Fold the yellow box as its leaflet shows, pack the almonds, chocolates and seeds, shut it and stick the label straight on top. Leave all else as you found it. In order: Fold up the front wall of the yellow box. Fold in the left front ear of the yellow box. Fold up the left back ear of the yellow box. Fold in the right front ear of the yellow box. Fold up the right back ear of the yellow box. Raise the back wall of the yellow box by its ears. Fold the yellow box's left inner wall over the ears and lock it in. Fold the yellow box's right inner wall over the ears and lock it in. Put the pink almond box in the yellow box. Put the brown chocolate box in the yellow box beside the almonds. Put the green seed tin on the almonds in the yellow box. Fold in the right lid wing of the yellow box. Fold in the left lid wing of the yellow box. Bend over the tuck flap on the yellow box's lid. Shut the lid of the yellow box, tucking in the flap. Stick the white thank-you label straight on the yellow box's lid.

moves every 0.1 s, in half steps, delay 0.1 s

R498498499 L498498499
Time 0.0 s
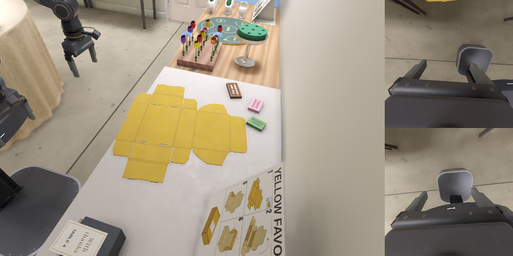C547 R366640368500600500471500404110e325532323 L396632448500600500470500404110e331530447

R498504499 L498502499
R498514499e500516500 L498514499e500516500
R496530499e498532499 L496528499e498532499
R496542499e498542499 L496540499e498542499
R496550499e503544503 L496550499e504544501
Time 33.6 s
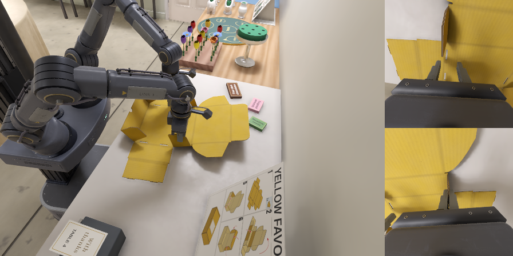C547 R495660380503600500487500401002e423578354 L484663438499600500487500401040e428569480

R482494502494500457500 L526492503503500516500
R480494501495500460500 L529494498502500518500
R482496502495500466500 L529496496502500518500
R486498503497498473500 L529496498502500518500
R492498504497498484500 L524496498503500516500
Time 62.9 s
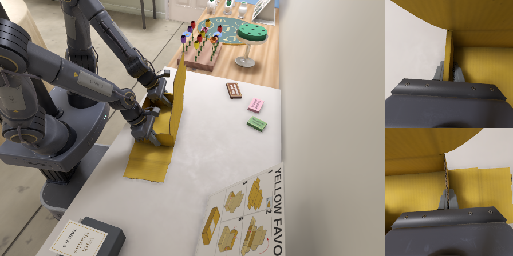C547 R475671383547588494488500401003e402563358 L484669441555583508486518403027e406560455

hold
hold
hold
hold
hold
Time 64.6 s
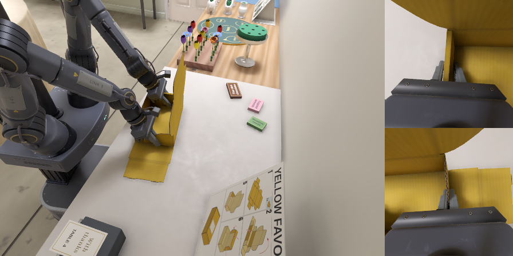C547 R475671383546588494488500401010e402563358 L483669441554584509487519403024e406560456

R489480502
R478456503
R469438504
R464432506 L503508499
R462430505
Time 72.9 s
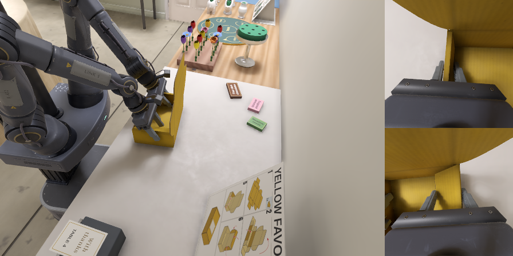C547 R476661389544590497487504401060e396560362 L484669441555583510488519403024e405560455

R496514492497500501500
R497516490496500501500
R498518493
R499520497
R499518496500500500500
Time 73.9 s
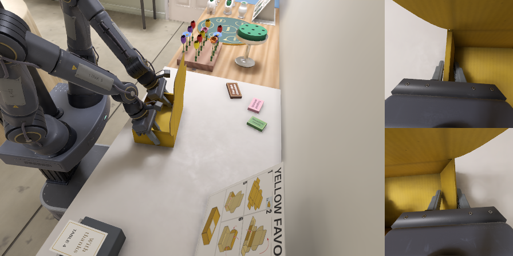C547 R475667386544590494487500401037e399561364 L484669441555583510488519403024e405560455

hold
hold
hold
hold
R501498496496500499494
R502498494492500497500
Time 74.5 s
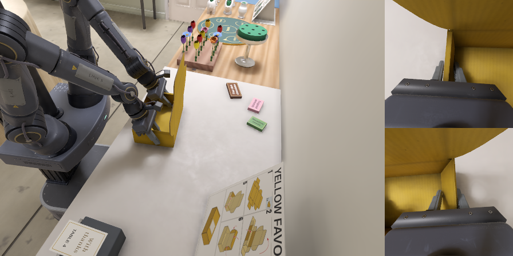C547 R475667386544590494487500401032e399561364 L484669441555583510488519403024e405560455

R503496491487500495494
R505494487484500492500
R506494485482500491500
R506492485483502489494
R504494482483502489494
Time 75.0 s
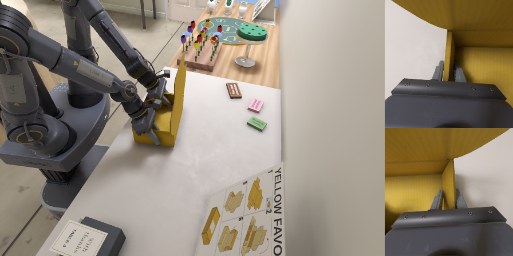C547 R476667384548586485488490401027e399560369 L484669441555583509488519403025e405560455

R504494484484502492500
R505496487488502493500
R504498489491504495494
R502502490493504495500
R502502490493504495504
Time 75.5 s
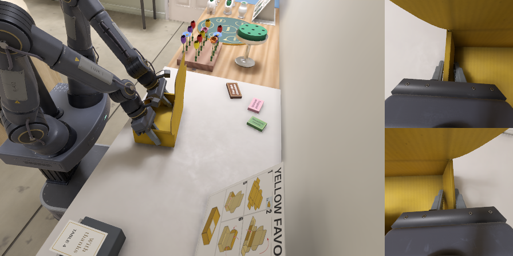C547 R476666383551584481488485402025e399560372 L484669441555583509488519403024e405560455

R503506492
R503510492
R503512492495502496504
R505518493
R505526491
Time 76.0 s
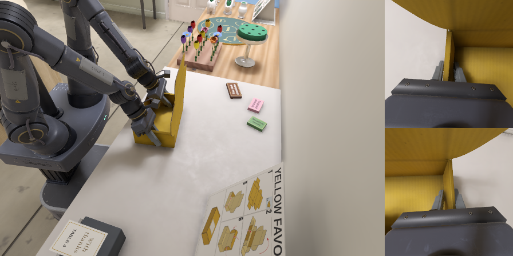C547 R476667383551584480488484402023e399560373 L484669441555583510488519403024e405560454

R507530492494502498504
R507532492
hold
R508532495497500497504
R508532495497500497500
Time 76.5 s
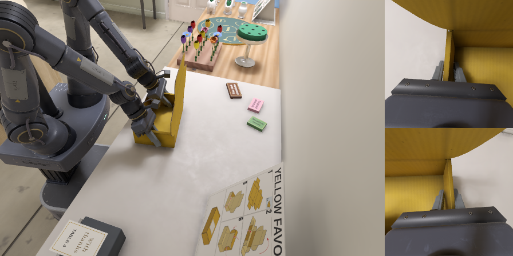C547 R476668382551584479487483402021e400560373 L484669441555583510488519403024e406561454

hold
hold
hold
hold
hold
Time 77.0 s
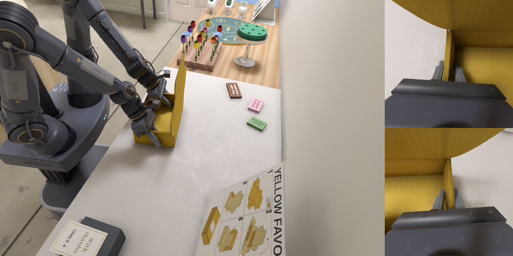C547 R476668382550584479487483402021e400560373 L484669441555583510488519403024e405561454

R508530496498500495510
R510530497498500495504
hold
R511524493
R511522493
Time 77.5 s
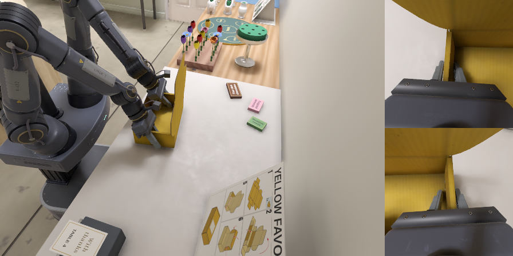C547 R476670382549585479488483402026e401561374 L484669441555583510488519403024e405561454

L501508503499500496500
hold
R513524494
hold
hold
R510516495 L504500501
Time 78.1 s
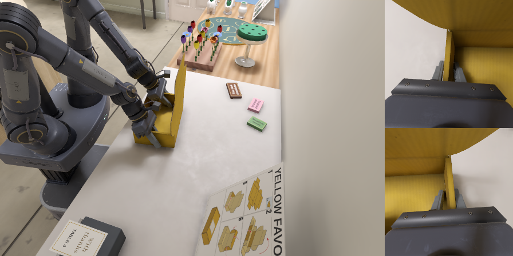C547 R476670382549585480486485402025e402561373 L484669441555583510488519403024e405561454

R508508495 L502490501
R506494496 L492468499499502496500
R502478501 L475446497
R486454510 L462432494
R467436515 L453432495
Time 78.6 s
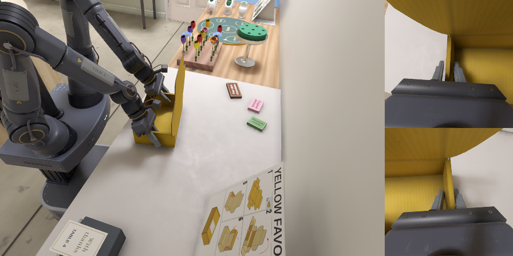C547 R476667382550584478487483402025e399560373 L481661441556582509487519403024e400558461

R457430518 L451438506499500502500
R456430516500500500500 L453446519497498508500
R456438499502498505500 L453458547494492517500
R458450474506496513500 L452470572492490523500
R461464445511496521500 L452478585490490526500
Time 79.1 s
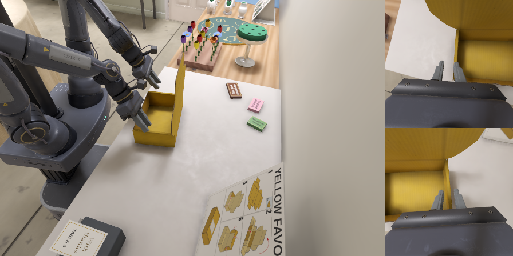C547 R465649384550584480488484402025e383556362 L468647447549587508489515402024e390555483

R461472426517494530500 L452480589490488528500
R460474413518492532500 L452478589489488530500
R461476415517492530500 L454480585490488528500
R467478428514494524500 L463484567492490523500
R475484446510496519500 L478490543495494513500
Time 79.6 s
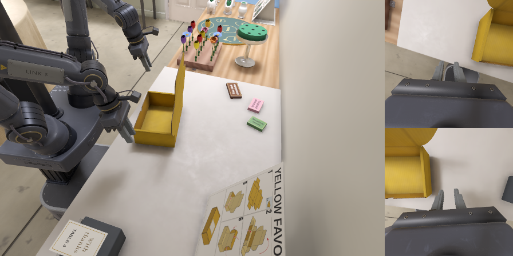C547 R455642364528596495497496400025e369559348 L456641470526597502496503400024e381562511

R484490469506496513500 L490496522
L495498507501498503500
R498500499
hold
hold
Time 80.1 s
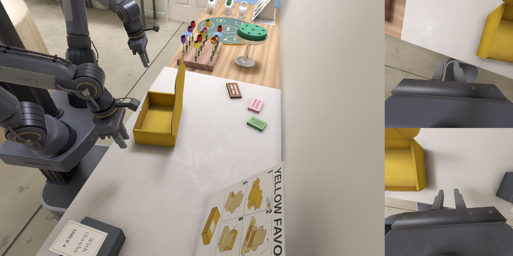C547 R452640358520598500499500400025e367559347 L454640474521598502498502400024e379564515

hold
R498500499
R499502497 L499502502
hold
R498500499
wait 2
B504502498
B515506491
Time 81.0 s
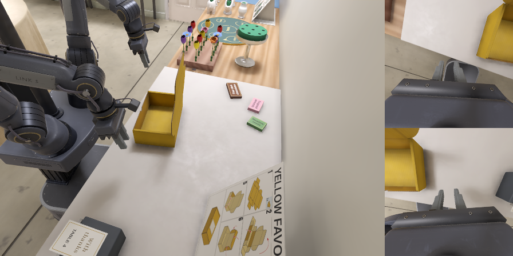C547 R452640358520598500499500400025e367559347 L454640474521598502498502400024e379564515

B529512481
B542517473
B546520471
B545519471
B537515476
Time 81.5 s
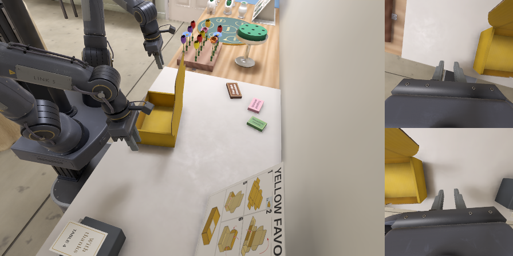C547 R464640356521598498492500400025e378559351 L474640471521598500491502400024e401564518

B523509485
hold
hold
hold
hold
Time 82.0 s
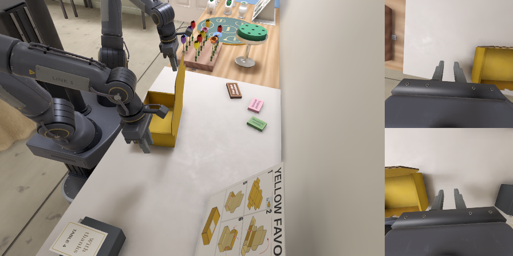C547 R471640354520598497487500401025e385559353 L487640469521598499487502401024e417564519

hold
hold
hold
L513482516498500493540
L535468528496502488540
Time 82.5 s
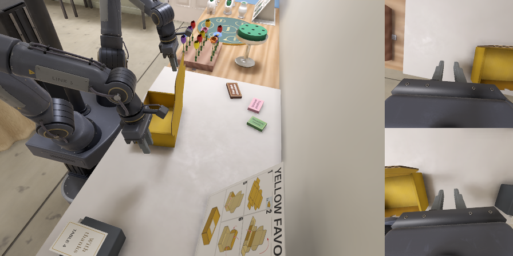C547 R472640354520598497487500401025e385559353 L487640469521598499487502401024e417564518

L565472520496504488540
L591490495497508490540
L608504478497512490540
L611510470498512493540
L614512469498512493540
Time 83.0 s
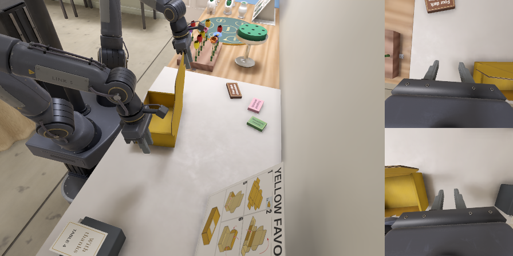C547 R471640354520598497487500401025e385559353 L506636470530595495481500402057e421559506

L614512469498514493532
L614512469498514493500
L614514469496514494500
L612514469496514494500
L612512469496512494500
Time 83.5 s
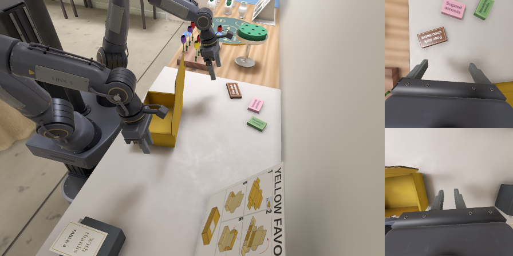C547 R472640354520598497487500401025e385559353 L536640462533594490469500405103e444560479

L610512466498512493500
L615514465498514493500
L612514467496514494500
L610514468496512494500
L595522473498510495500
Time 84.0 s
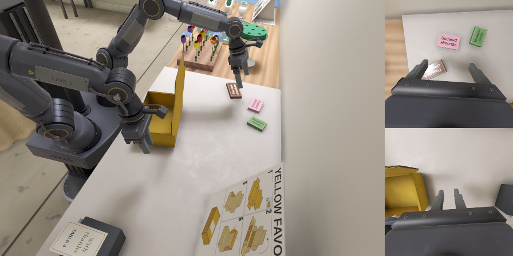C547 R472640354520598497487500401025e385559353 L567644453536592484458500409103e469576471

L577534477498508495500
L543544488
L512544496499502497500
L498528499
hold
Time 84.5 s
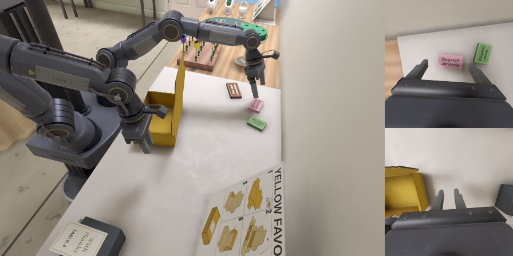C547 R472640354520598497487500401025e385559353 L583653449537591480453500412103e484593468

hold
hold
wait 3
L498496499
hold
hold
